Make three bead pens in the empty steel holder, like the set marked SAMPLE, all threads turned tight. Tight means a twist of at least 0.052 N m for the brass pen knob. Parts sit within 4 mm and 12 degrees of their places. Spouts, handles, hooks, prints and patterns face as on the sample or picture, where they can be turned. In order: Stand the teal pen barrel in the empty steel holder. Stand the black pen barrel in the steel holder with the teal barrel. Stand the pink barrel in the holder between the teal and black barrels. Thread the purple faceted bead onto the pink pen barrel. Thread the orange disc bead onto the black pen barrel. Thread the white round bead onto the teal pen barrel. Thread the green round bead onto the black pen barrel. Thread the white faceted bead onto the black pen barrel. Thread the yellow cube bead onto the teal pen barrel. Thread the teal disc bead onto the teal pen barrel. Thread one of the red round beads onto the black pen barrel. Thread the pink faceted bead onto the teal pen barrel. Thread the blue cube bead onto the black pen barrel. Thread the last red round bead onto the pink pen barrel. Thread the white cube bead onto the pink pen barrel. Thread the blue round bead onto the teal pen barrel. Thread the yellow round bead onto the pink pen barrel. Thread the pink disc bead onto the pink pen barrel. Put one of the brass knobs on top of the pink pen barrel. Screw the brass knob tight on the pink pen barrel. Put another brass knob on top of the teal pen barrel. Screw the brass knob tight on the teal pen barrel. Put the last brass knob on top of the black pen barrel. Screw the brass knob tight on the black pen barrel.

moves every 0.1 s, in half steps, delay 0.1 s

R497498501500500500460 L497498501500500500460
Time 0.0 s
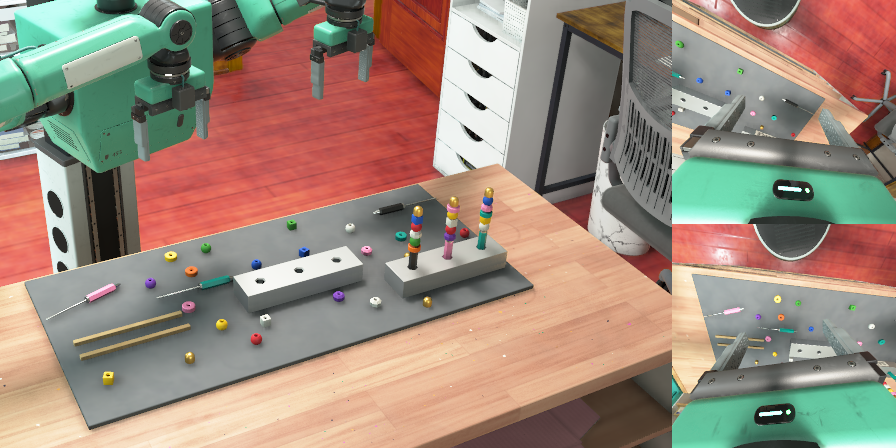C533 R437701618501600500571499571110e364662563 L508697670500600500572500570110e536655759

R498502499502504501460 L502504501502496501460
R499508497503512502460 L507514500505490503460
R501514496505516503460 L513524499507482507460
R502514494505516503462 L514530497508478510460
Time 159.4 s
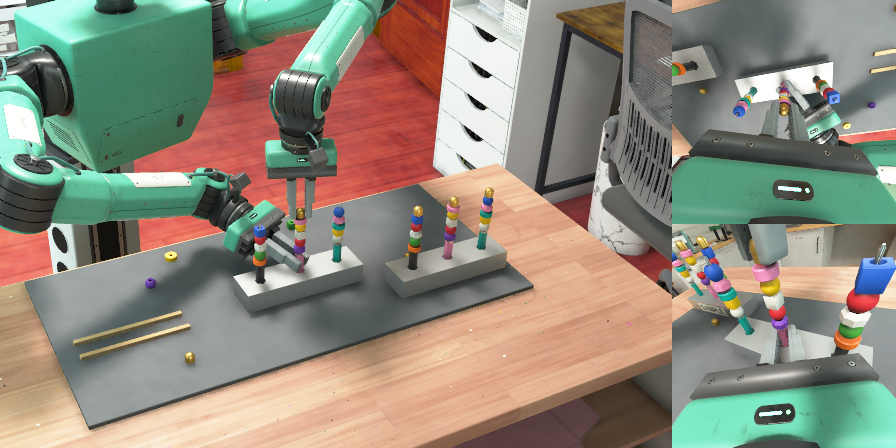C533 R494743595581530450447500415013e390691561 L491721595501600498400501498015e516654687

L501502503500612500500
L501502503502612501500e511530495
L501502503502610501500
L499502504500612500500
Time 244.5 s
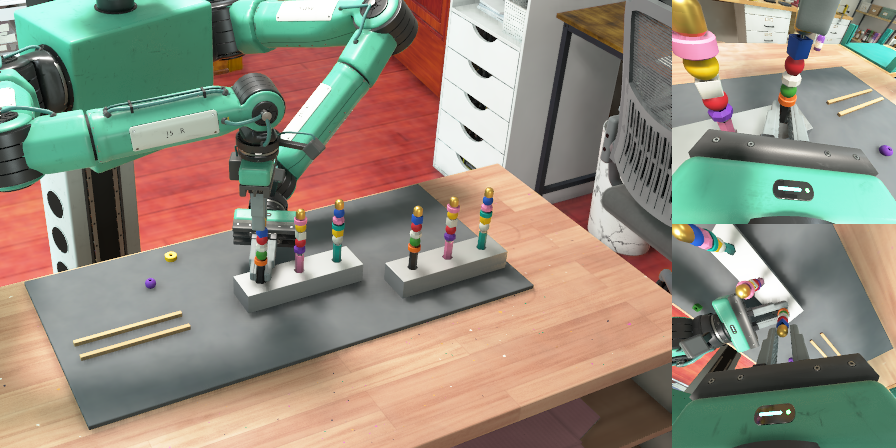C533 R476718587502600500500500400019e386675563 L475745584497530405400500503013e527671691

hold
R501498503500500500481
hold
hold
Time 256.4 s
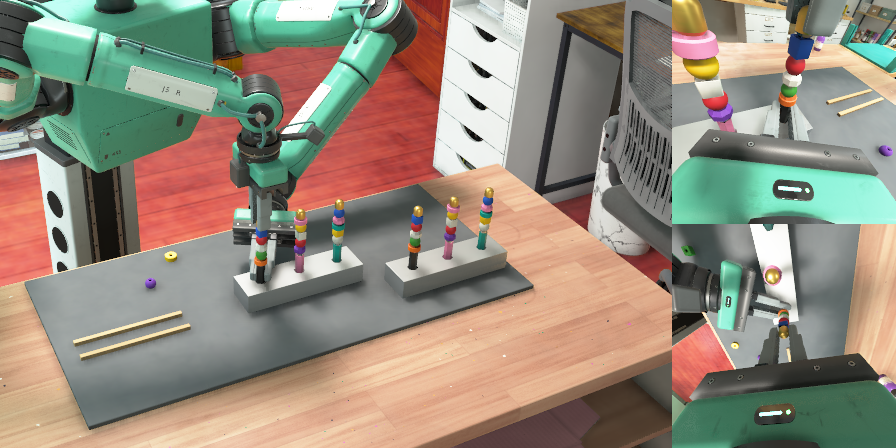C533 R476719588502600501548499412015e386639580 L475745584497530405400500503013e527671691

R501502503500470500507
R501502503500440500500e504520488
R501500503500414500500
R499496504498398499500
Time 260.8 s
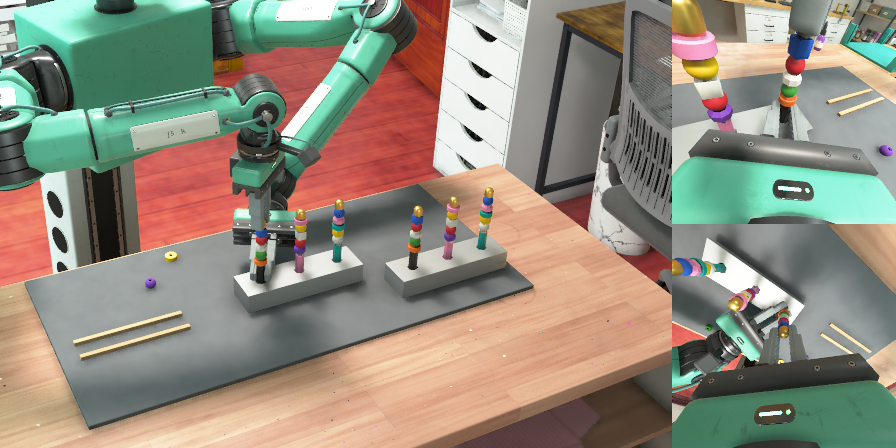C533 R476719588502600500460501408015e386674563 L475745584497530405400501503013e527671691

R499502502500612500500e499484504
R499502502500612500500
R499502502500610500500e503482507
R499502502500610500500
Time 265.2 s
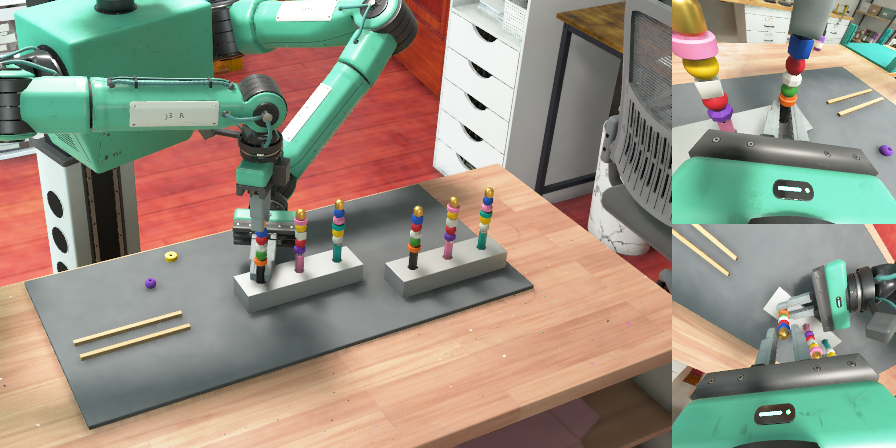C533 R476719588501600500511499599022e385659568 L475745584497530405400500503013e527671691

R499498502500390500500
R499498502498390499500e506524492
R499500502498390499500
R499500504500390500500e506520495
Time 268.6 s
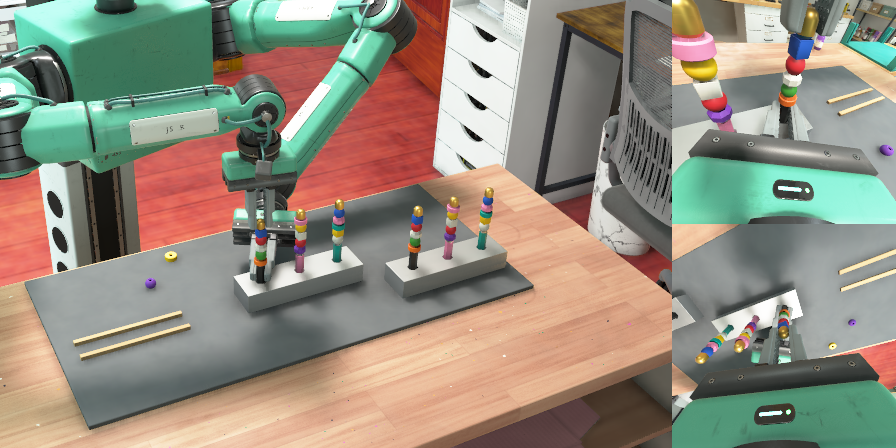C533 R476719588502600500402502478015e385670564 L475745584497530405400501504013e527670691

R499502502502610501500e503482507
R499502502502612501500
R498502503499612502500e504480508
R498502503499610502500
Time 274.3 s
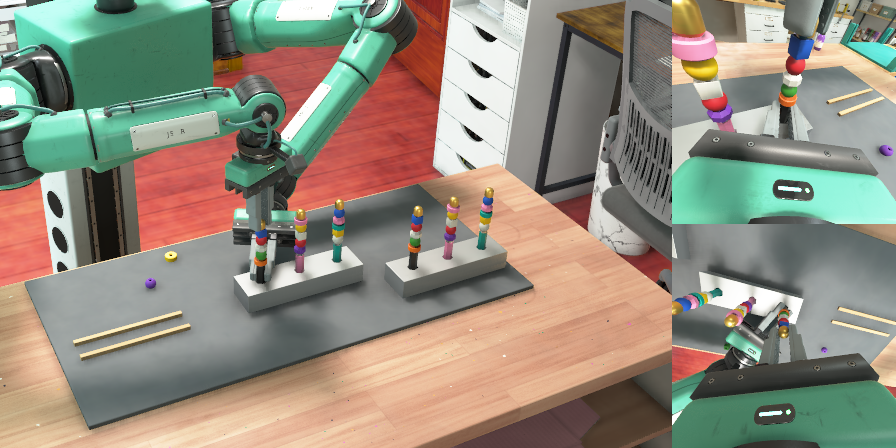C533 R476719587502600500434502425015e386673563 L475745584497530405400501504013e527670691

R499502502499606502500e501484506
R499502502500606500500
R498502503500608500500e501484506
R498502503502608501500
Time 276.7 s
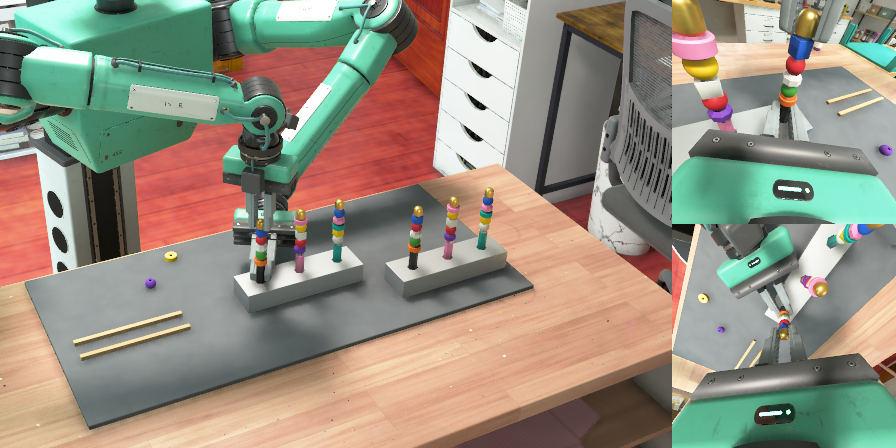C533 R476720588501600501596499471015e385648574 L475745584497530405400501504013e527671691

R499498502498500499494
R499498502498504499500
R501498503500522500494
R501498503500546500500
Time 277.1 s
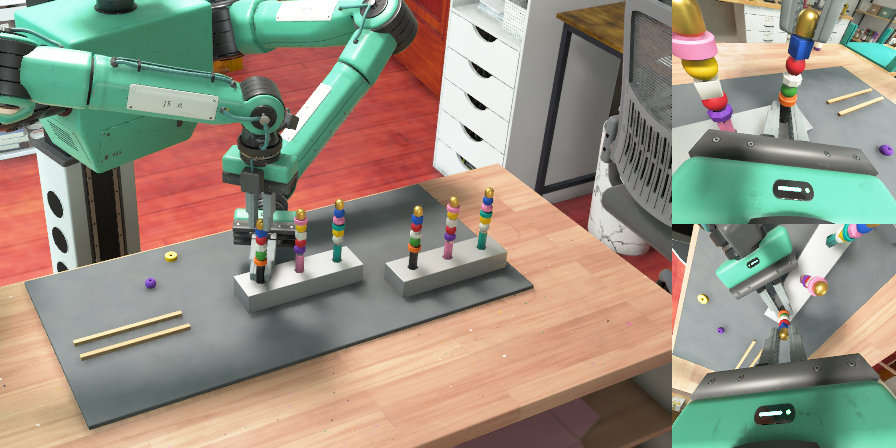C533 R476720588502600501595499469014e385648574 L475745584497530405400501504013e527671691

R499498502500568500500e507480515
R499498502500580500500
R499498502500574500500
R499498502500560500500e507484515
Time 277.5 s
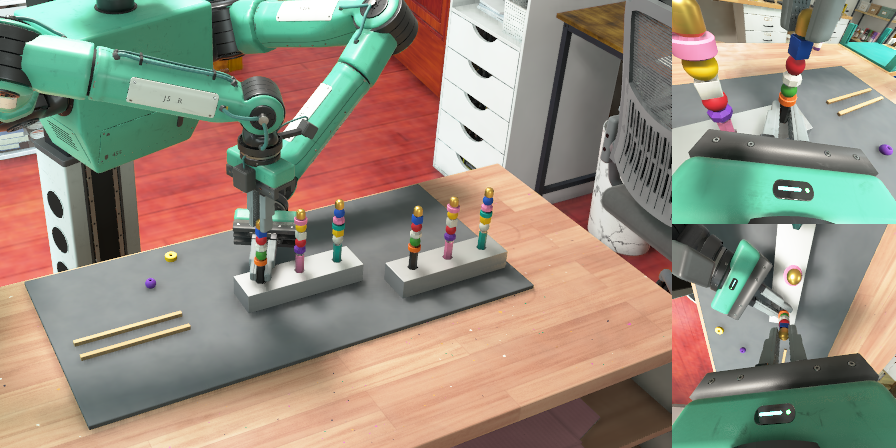C533 R477720588502600501568499427014e385644576 L475745584496530405400501504013e527671691

R499498502500536500500
hold
hold
R499498502500498500500 L502500501500498500514
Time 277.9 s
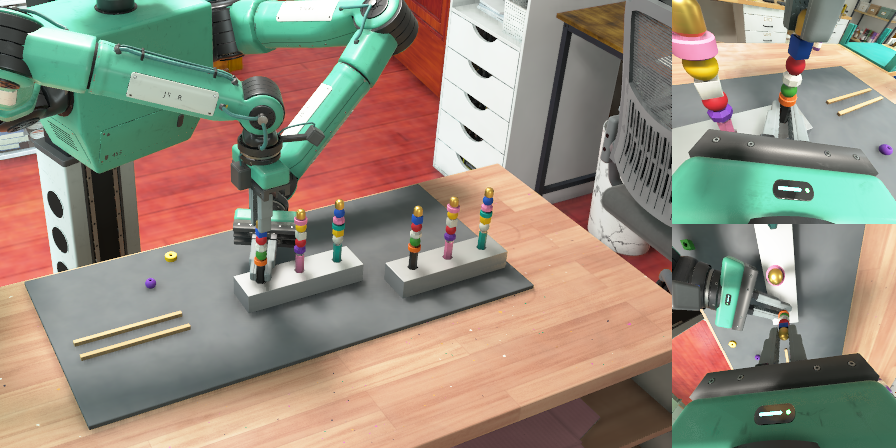C533 R477720588502600501552500415014e386642578 L475745584496530405400501504013e527671691

R499498502500496500500
R499498502500494500500
R499498502498494499512 L498496503
R498498503498496499500
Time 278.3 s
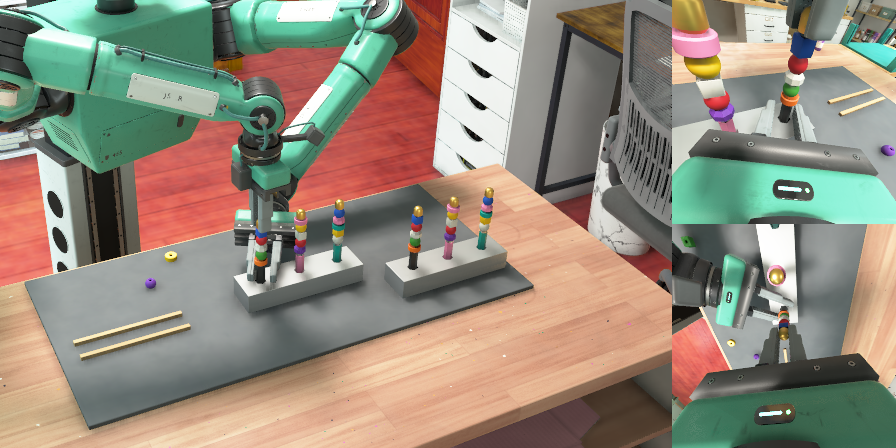C533 R477720588502600501555500416018e386642578 L475745584497530405400500504027e527671691

R498498503500498500500
hold
R501498503 L499498504
R501488503 L499494516
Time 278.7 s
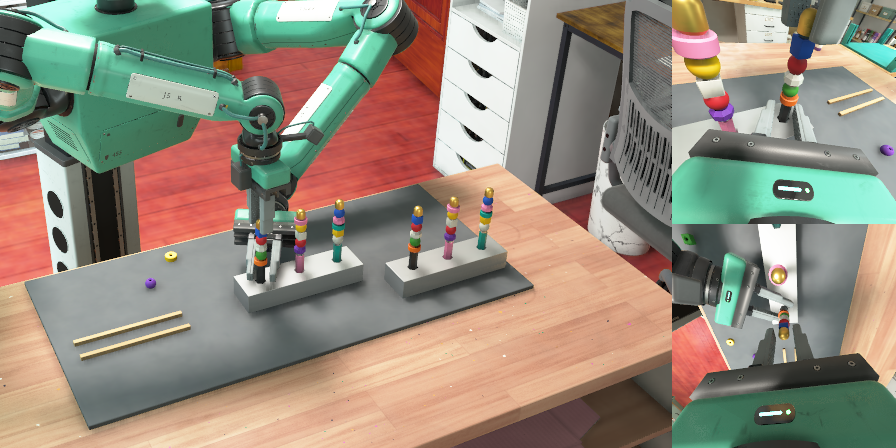C533 R477720588502600501556500417026e386642578 L475745584497530405400501503027e527671691

R499472502500500500540 L499488533500500500523
R498448503500500500540 L501478559
R498428503500500500535 L502470582e533494564
R499418504 L501470583e536500571
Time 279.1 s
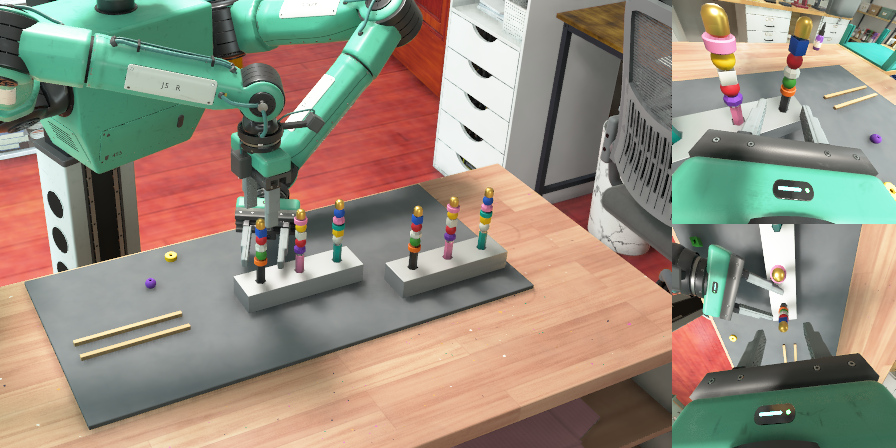C533 R476712588502600501556500417067e385641579 L476742593497530405400501503050e529668696

R499418504 L501476572
R499432502e499480516 L500484549
R498448499e503482514 L499488529
R498466499 L497494515
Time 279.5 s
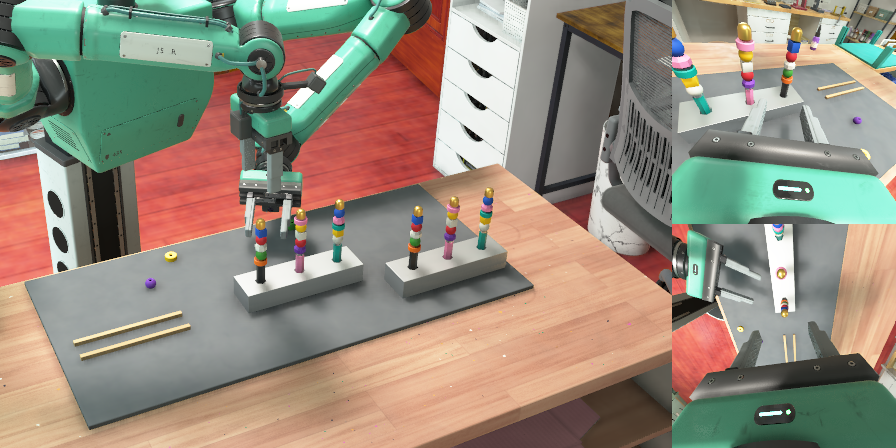C533 R476696588502600501556500417070e383635582 L476738607497530405400501504050e535667709

R497478501 L497496508
R499488502
R499492502 L499498502
hold
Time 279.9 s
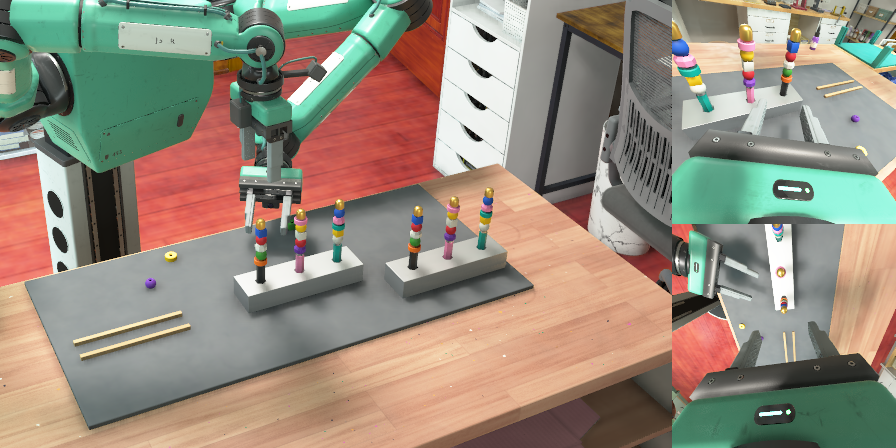C533 R476692588501600501556500417070e382634583 L476737608497530405400501503050e535666710

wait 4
R496498502
hold
hold
hold
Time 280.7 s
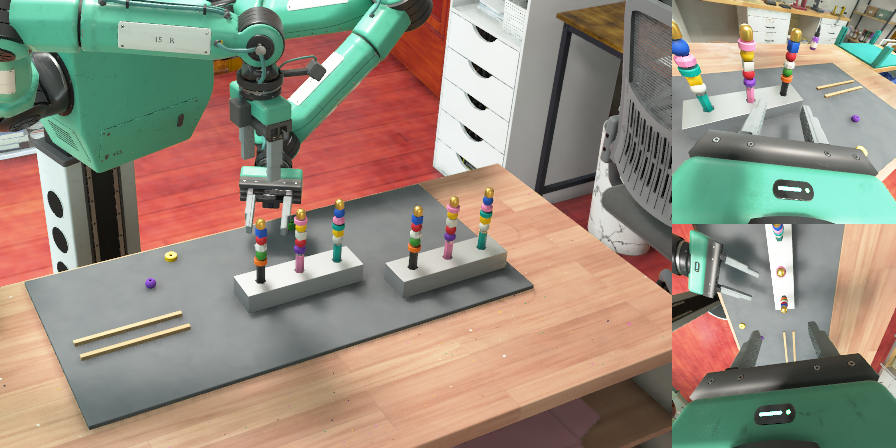C533 R476692588501600501556500417070e382634583 L476737608497530405400501503050e535666710

hold
hold
hold
hold
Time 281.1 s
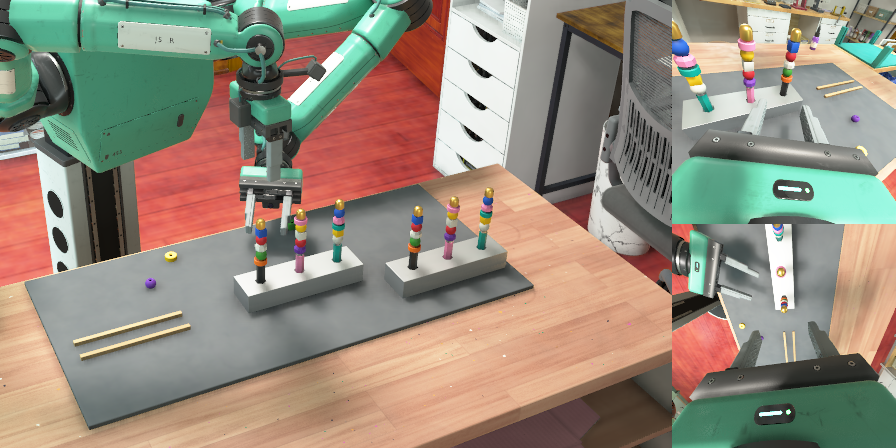C533 R476692588501600501556500417070e382634583 L476737608497530405400501503050e535666710

hold
hold
hold
hold
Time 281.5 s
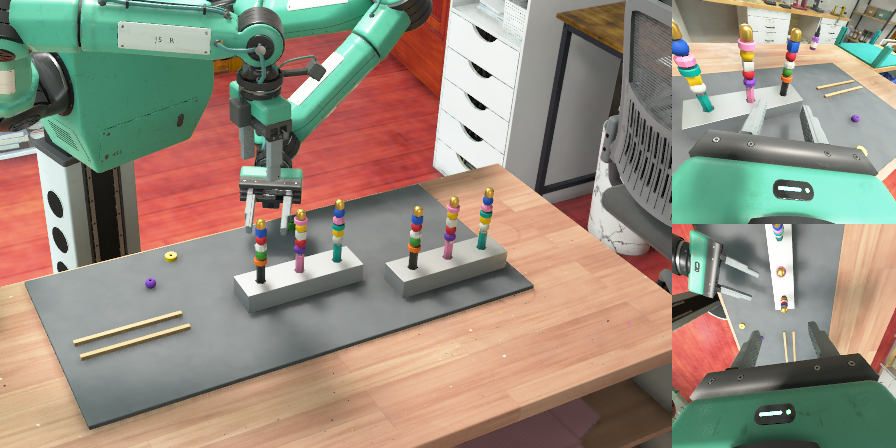C533 R476692588501600501556500417070e382634583 L476737608497530405400501503050e535666710

done
